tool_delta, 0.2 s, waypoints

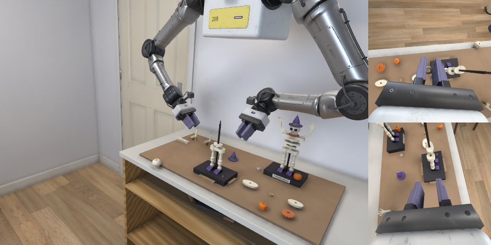R 60 358 1056, 59 63 -51, -65 0 -76, 30. L 237 323 858, -59 71 -39, -56 0 83, 16. Base. Camera 1366, 2 32 95, 100 -5 0

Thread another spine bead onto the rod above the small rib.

R500500500 L515549480500500500484 B500500500
